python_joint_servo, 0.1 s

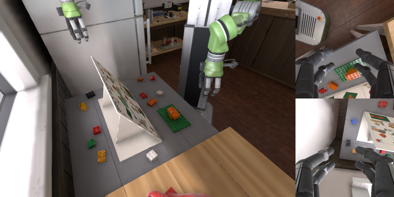R joints 40 21 46 43 124 143 23, 487 -541 327, 1 0 -100, 48 87 1, 45, tips 19 -30 147, 18 30 147, -18 31 147, -18 -31 147. L joints -16 -4 28 75 138 121 -6, 461 87 143, 1 0 -100, 94 34 1, 46, tips 18 31 146, 18 -31 147, -18 -31 147, -18 30 147. Torso joints 847. Base. Camera 1030 62 559, -68 -32 -66, -39 92 -5
right.servo_j([0.697, 0.375, 0.806, 0.751, 2.166, 2.495, 0.400])
right.gripper.move(0.045)
right.move_thumb(0.019, -0.030, 0.147)
right.move_index(0.018, 0.030, 0.147)
right.move_middle(-0.018, 0.031, 0.147)
right.move_ring(-0.018, -0.031, 0.147)
left.servo_j([-0.276, -0.074, 0.482, 1.305, 2.417, 2.112, -0.098])
left.gripper.move(0.046)
left.move_thumb(0.018, 0.031, 0.146)
left.move_index(0.018, -0.031, 0.147)
left.move_middle(-0.018, -0.031, 0.147)
left.move_ring(-0.018, 0.030, 0.147)
torso.move(0.847)
base.move(0.000, 0.000, 0.000)

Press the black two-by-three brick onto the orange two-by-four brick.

right.servo_j([0.687, 0.381, 0.800, 0.749, 2.164, 2.493, 0.409])
left.servo_j([-0.267, -0.063, 0.476, 1.293, 2.423, 2.106, -0.102])
left.move_index(0.018, -0.032, 0.147)
base.move(0.000, -0.001, 0.000)
